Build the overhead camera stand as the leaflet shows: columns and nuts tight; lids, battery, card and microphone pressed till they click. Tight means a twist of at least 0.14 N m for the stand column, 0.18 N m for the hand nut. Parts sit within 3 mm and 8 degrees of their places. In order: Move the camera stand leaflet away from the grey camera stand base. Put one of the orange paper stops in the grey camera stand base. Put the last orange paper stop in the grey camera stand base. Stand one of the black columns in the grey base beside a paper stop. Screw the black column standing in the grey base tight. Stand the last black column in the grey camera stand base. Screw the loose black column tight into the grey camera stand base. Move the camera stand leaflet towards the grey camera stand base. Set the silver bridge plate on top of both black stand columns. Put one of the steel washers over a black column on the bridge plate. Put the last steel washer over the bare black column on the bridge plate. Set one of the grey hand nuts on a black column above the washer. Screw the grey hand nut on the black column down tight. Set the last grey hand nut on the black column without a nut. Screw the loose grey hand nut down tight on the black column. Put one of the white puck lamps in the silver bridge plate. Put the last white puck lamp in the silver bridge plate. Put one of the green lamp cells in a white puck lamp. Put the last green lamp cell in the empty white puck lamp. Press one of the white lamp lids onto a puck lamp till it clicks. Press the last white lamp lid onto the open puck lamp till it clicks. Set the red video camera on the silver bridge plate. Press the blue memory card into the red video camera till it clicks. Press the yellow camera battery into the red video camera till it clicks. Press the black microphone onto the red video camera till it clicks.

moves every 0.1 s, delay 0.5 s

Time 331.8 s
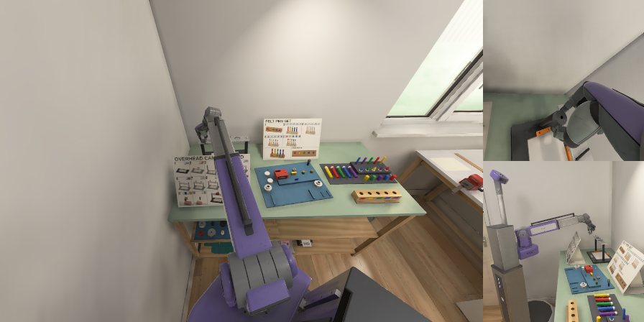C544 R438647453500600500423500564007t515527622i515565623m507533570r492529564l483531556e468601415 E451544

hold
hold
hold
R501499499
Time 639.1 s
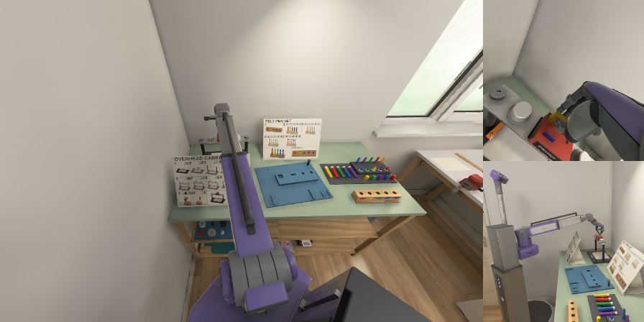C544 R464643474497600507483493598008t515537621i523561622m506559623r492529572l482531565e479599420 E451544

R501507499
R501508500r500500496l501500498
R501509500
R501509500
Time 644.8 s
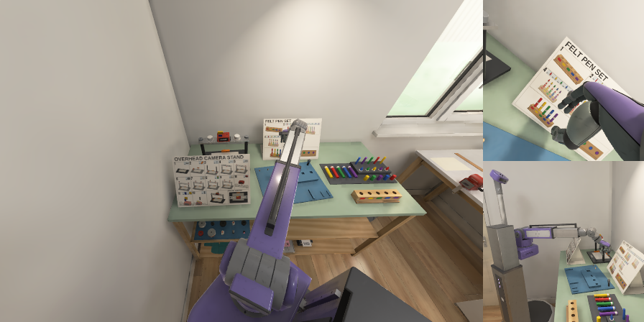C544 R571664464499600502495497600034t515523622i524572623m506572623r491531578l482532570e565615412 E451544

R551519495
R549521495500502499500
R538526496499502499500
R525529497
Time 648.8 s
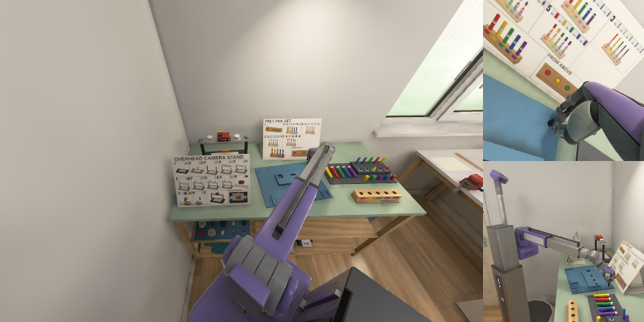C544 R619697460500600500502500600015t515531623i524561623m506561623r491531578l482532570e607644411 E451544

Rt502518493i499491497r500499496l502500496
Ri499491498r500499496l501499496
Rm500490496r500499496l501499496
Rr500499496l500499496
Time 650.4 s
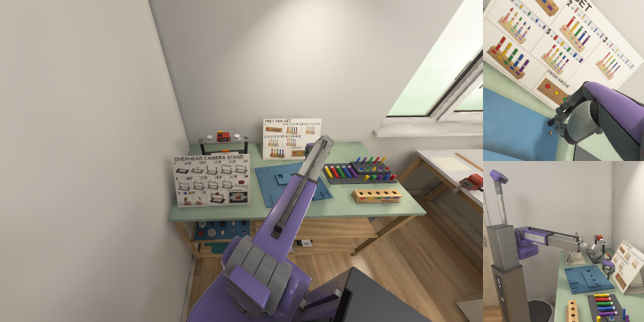C544 R611686460500600500502500600012t515533622i524559622m506560623r492528565l484531557e601635411 E451544

R447474504
R447475503
R446475503
R446475503
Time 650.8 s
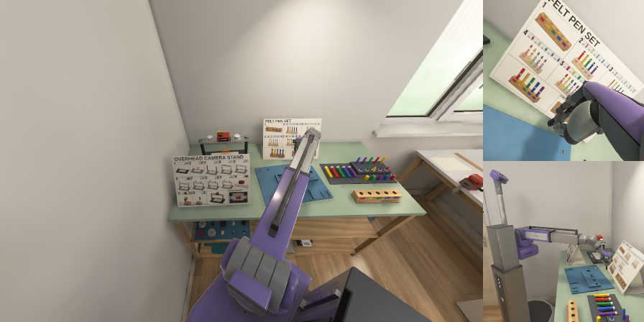C544 R590675462500600500502500600012t515533622i524559622m506560623r492528565l483531556e583625412 E451544

R447475504
R447475504
R447475504
R448475503
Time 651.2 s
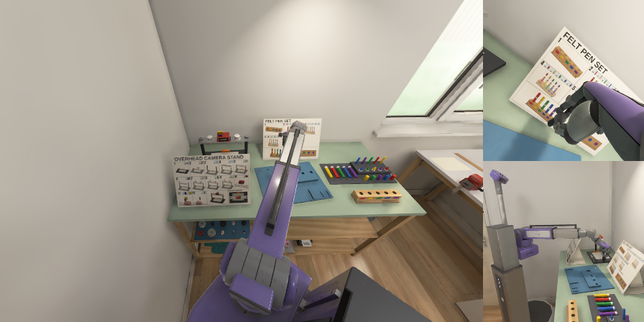C544 R568665464500600500502500600012t515533622i524559622m506560623r492528565l483531556e564617412 E451544

R447476503
R447476503
R447476503
R448475504
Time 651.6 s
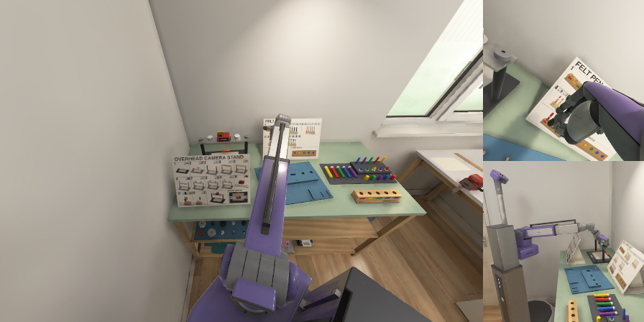C544 R547655465500600500502500600012t515533622i524559622m506560623r492528565l483531556e545609413 E451544

R447475504
R447475503
R448476503
R447476503
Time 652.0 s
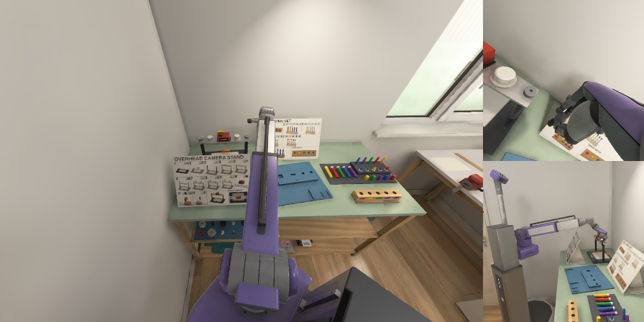C544 R525646467500600500502500600012t515533622i524559622m506560623r492528565l483531556e527600414 E451544

R447478504
R448482503
R455494503
R465507502
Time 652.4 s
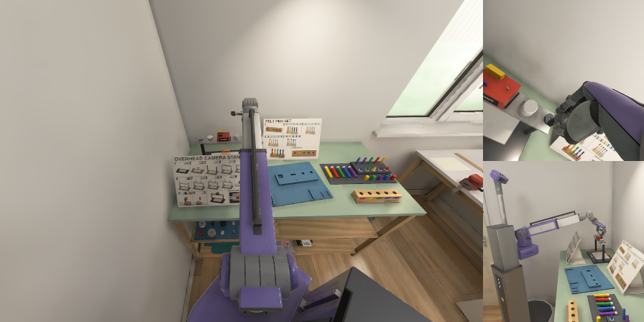C544 R503636469500600500502500600012t515533622i524559622m506560623r492528565l483531556e509592416 E451544

R481516501
R494518500
R500512499
hold
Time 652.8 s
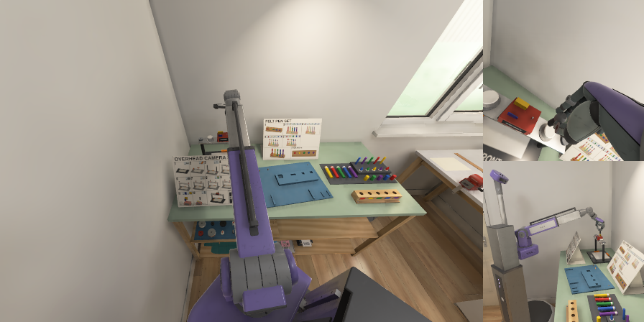C544 R482628471500600500502500600012t515533622i524559622m506560623r492528565l483531556e491584418 E451544

hold
hold
hold
hold
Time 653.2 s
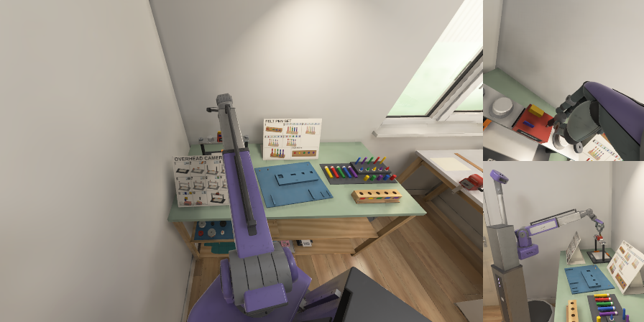C544 R475634471500600500502500600012t515533622i524559622m506560623r492528565l483531556e483589419 E451544

R502499499
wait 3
Rm500490495r500501498l501500504
hold
hold
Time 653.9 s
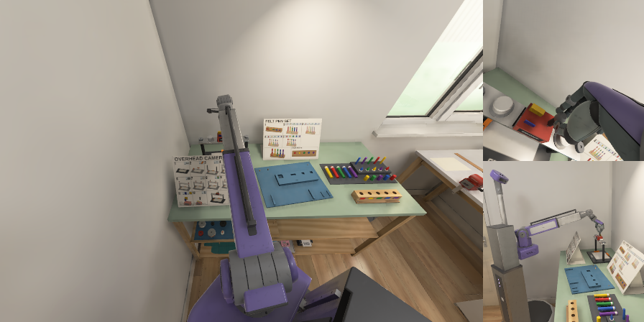C544 R475635471500600500502500600012t515533622i524559622m506560623r492528565l483531556e483590419 E451544

Rl501500503
Rm499491496
hold
hold
hold
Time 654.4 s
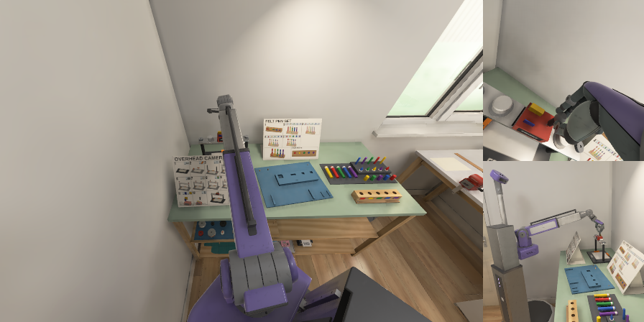C544 R476635471500600500502500600012t515533622i524559622m507560623r492528565l484531558e483590419 E451544

hold
R500500498
R500501498
R500502498
R501503499
R501504499
R500505499
R500503499
R500501499
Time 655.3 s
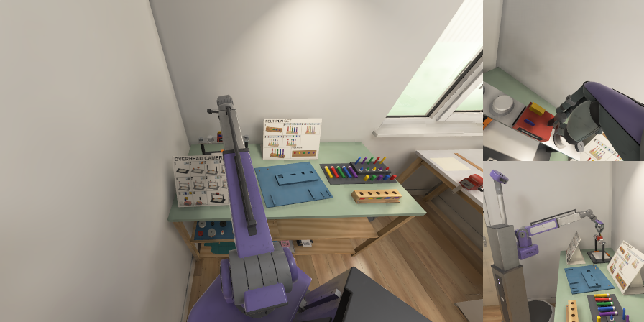C544 R476635471500600500502500600012t515533622i524559622m506560623r493528565l484531558e483590419 E451544

hold
hold
Rt500504499i499497499m500498499r499503512l499502512
R500501499t501513496i498493498m500494498r499502510l499501510
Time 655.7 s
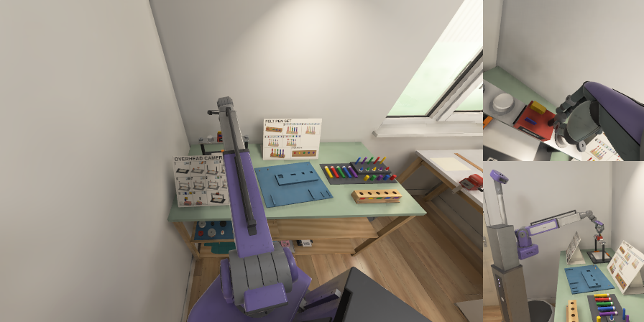C544 R476637471500600500502500600012t515533622i524559622m506560623r493528565l484531558e483592418 E451544

R500503499t502521492i498489497m499490496r499501502l500501504
R500504499t503525490i498488496m499488495r500499496l501499496
R501504499i498487496
R501505499i497488496r500499496l501500496
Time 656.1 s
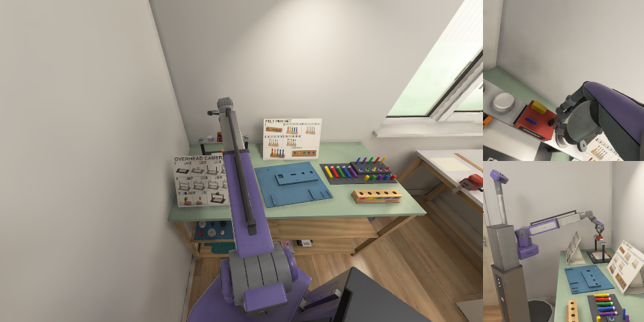C544 R476638471500600500502500600012t515533622i524559622m506560623r493529566l484531559e483592418 E451544

R500506500r500499496l501500496
R500507500
R500506500r500499496l501500497
R500504500
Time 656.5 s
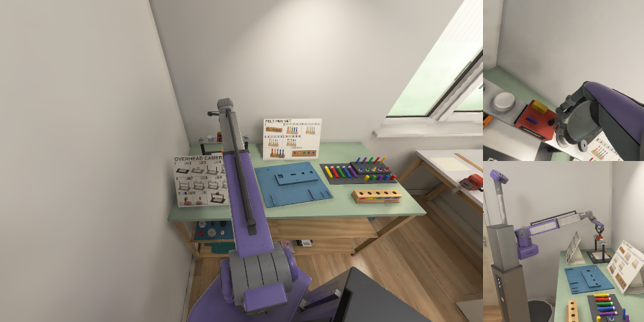C544 R476638471500600501502499600011t515533622i525559622m506560623r492530572l483531564e483593418 E451544

R500501500r500500496
R500499500
R501499499
R501499499
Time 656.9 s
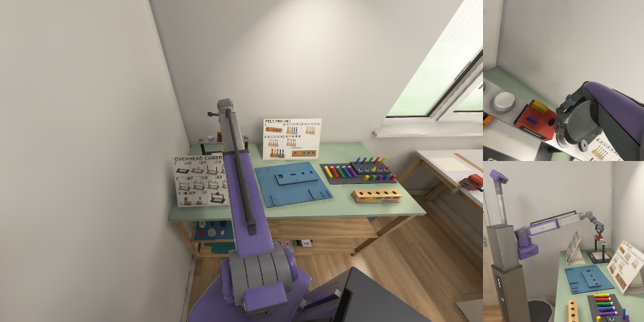C544 R476639471500600501502499600011t515534622i524559622m506560623r492529568l483530559e483594419 E451544

hold
hold
R500500499
R500502499
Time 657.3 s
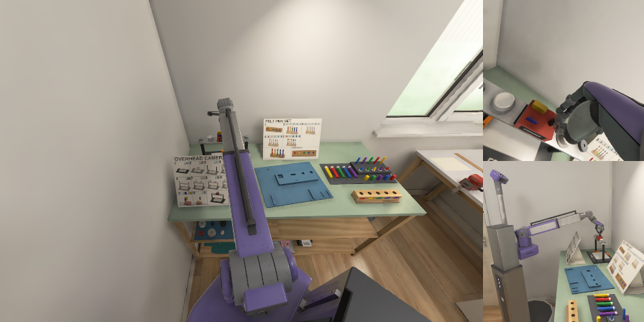C544 R476638471500600500502500600011t515533622i524559622m506560623r492528565l484531557e483593419 E451544

R500503499
R500505500
R500506500
R500508500
R500509500
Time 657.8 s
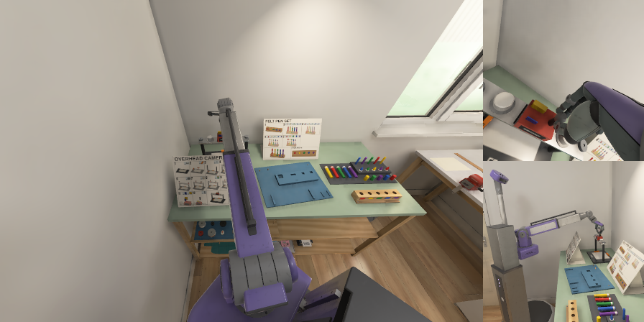C544 R476638471500600500502500600011t515533622i524559622m506560623r492528565l484531557e483593418 E451544

R500509500
R500507499
R500505500
R500503500
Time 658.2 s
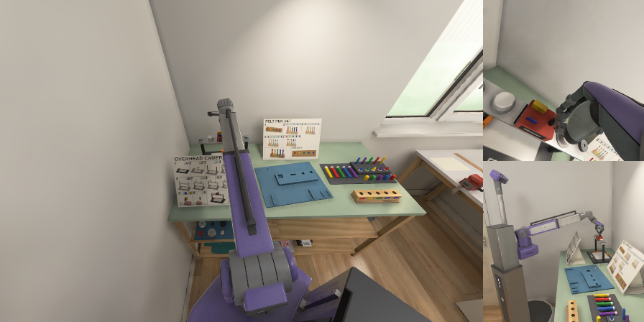C544 R476639471500600501502499600011t515534622i524559622m506560623r492528565l484531557e483594419 E451544

R500500500
R500498499
R500498499
hold
hold
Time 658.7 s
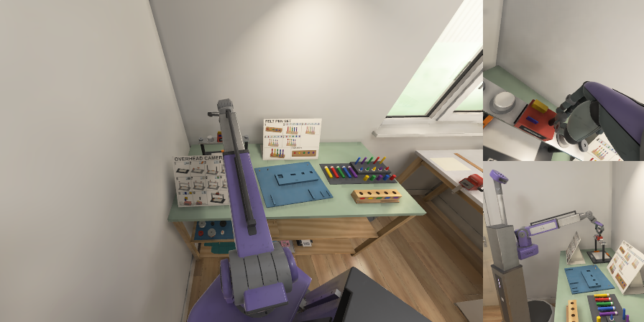C544 R476639471500600501502499600011t515534622i524559622m506560623r492528565l484531557e483594419 E451544

Rt502516495i498492498m500492497
Rt500504499i500498499m500498499r500500499
Rt500499500i500501500m500501500r500500501
Rr499500500
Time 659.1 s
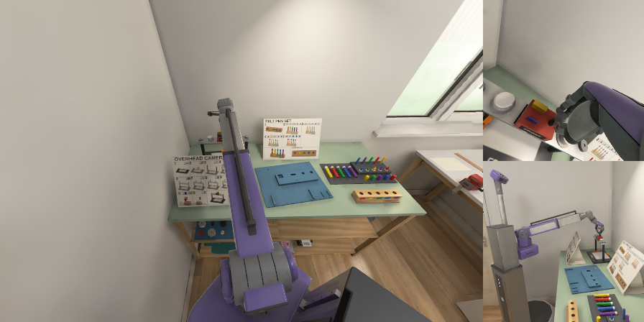C544 R476639471500600500502500600011t515534622i524560622m506560623r492528565l484531557e483593418 E451544

Rt500499500m500501500r500500499
Ri500501500r500500499
Rt500497500i500503500m500504500
Rt500493499i500509500m500509499r500500503l499501504
Rt500491499i500512500m500511499r499501506l499500505
Rt500492500i500510501l499501510
Ri500505500
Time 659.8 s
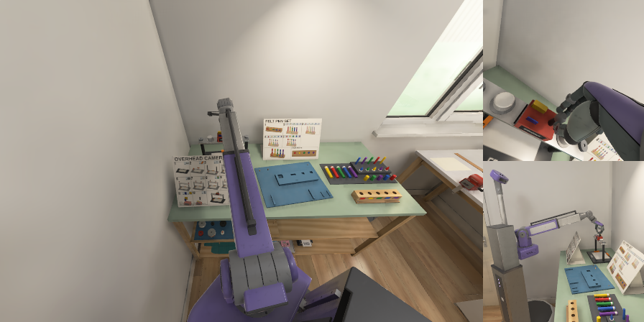C544 R476638471500600500502500600016t515531622i524562622m506562623r492528566l484531557e483593418 E451544

Ri500501500r500501503l500502504
Rr500501503l500501502
Rr500501503l500501502
R501495499r500501503
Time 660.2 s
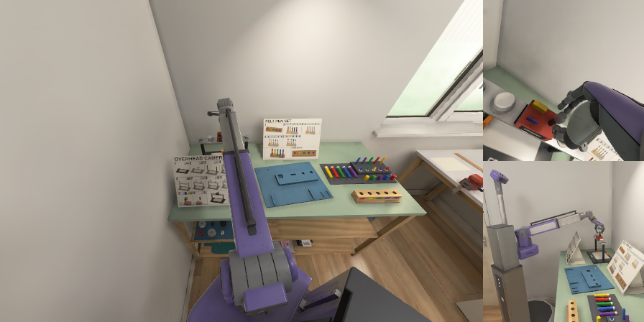C544 R476638471500600500502500600033t515524622i524572623m506572623r492529570l482531561e483593418 E451544

R501482499l500500502
R501469497l500500503
R502459489
R505461477
R508471463
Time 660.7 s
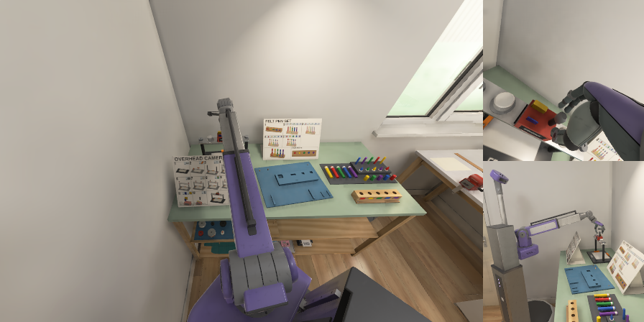C544 R476638471500600500502500600039t515520622i524575623m506574623r492530576l482532567e483593418 E451544

R510484454
R510491454
R509494461
R507495470499500500500
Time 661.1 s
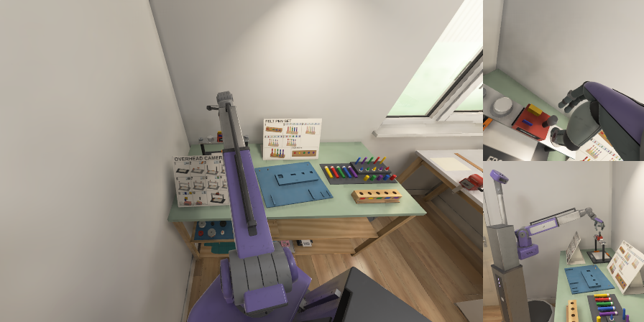C544 R476628469500600500502500600039t515520622i524575623m506574623r492531578l482532570e484584417 E451544

R505497479
R502499490
hold
hold
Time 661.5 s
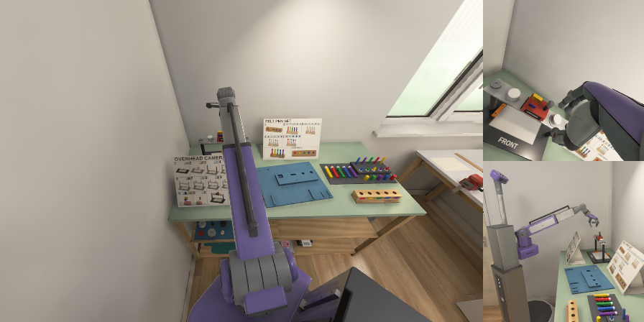C544 R479620453500600501502499600039t515520622i524575623m506574623r492531578l481532571e487578401 E451544

hold
hold
hold
hold
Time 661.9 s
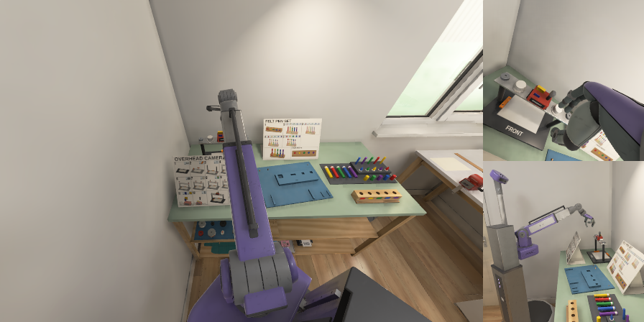C544 R481618444500600500502500600039t515520622i524575623m506574623r492531578l481532571e489577393 E451544

hold
hold
hold
hold
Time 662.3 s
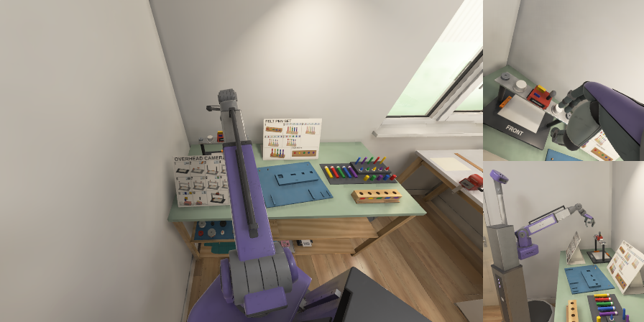C544 R481618444500600500502500600039t515520622i524575623m506574623r492531578l481532571e489577393 E451544

hold
hold
hold
hold
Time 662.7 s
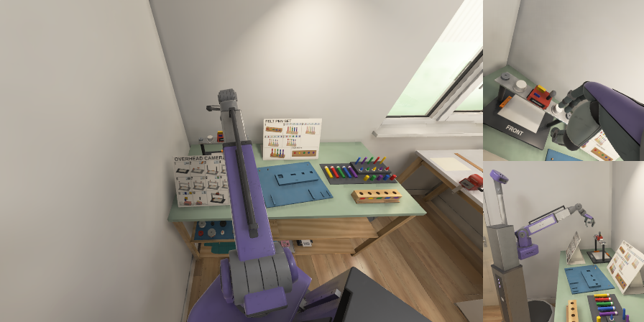C544 R481618444500600500502500600039t515520622i524575623m506574623r492531578l481532571e489577393 E451544

hold
hold
hold
hold
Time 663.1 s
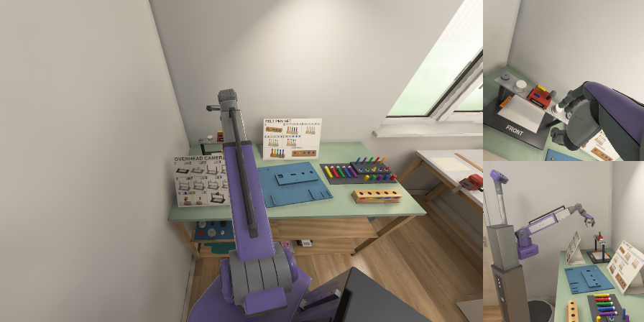C544 R481618444500600500502500600039t515520622i524575623m506574623r492531578l481532571e489577393 E451544

done
